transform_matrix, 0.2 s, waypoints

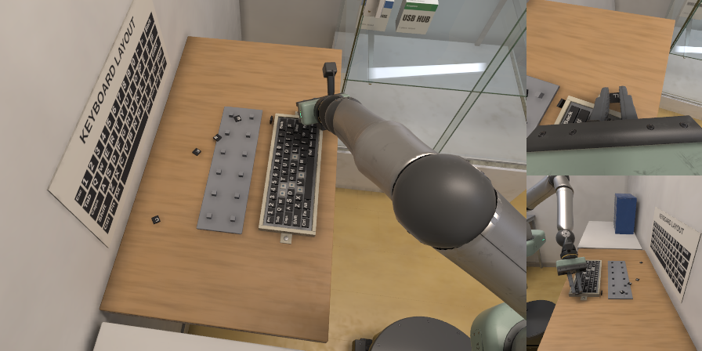R 486 -531 897, 28 -68 -67, -93 -38 0, 15. Base. Camera 514 108 1652, 7 -49 -87, -99 -13 -1
matrix: 0.252 -0.927 0.280 0.486 -0.625 -0.376 -0.684 -0.531 0.739 -0.003 -0.674 0.897; gripper: 0.015
base: 0.000 0.000 0.000

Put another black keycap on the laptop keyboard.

matrix: 0.346 -0.852 0.394 0.488 -0.572 -0.524 -0.631 -0.519 0.744 -0.007 -0.668 0.899; gripper: 0.000
